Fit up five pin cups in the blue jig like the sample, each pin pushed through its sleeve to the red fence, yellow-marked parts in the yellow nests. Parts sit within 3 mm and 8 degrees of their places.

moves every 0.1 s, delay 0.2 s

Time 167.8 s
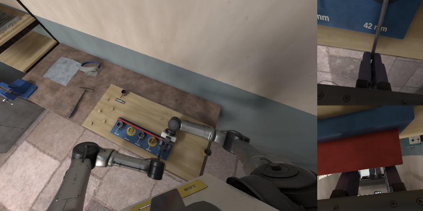C568 R508690252465557426590500457042e599648258 L497694229500600500591500458004e418634243 E481569

L501500504
L501500503501500500500
hold
hold
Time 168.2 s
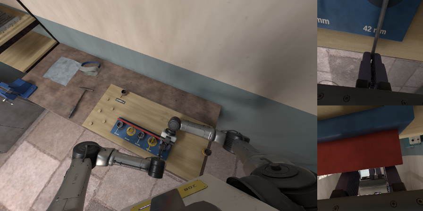C568 R508690252465557426590500457042e599648258 L498694229500600500591500458004e418634244 E481569

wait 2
L503500506
L505500510
L506499514
L507499515
L507499516
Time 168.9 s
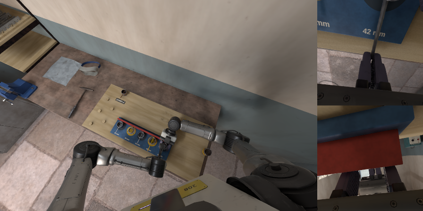C568 R508690252465557426590500457042e599648258 L499695231500600500591500458004e420634245 E481569

L507500516
L506500515
L506499513
L505499511
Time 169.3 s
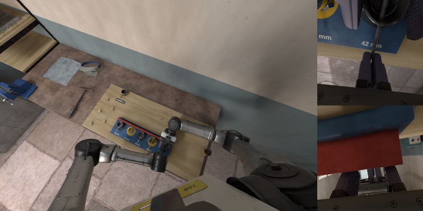C568 R508690252465557426590500457042e599648258 L501694237500600500591500458004e422633247 E481569

L504500510
L503500507
hold
hold
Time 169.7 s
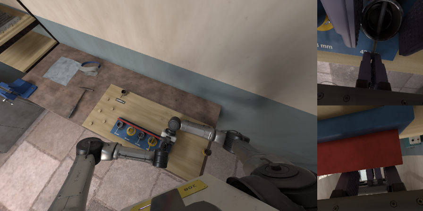C568 R508690252465557426590500457042e599648258 L502695240500600499591500458004e423633248 E481569

R500501500500500500516 L502499505501500500522
hold
hold
hold
hold
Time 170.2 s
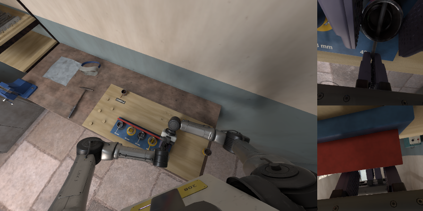C568 R508690252465557426590500457042e599648258 L502694240499600499591500458004e423633248 E481569

R500500500
hold
hold
R502497505
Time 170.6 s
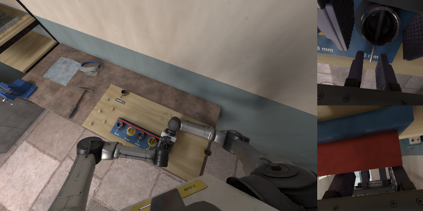C568 R508690252465557426590500457058e599648258 L503694241499600500591500458026e423633248 E481569

R506491512
R513484516
R523478514
R535481506503497500500
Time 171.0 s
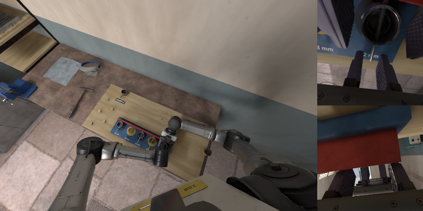C568 R509688255465557426590500457058e601646260 L503694241499600500591501458026e423633248 E481569

R547491495509491500500
R552500489516485501500 L500495498
R554504487521480501500 L499486496e498495505
R553506488523478502500 L505480504499500500500e504493511
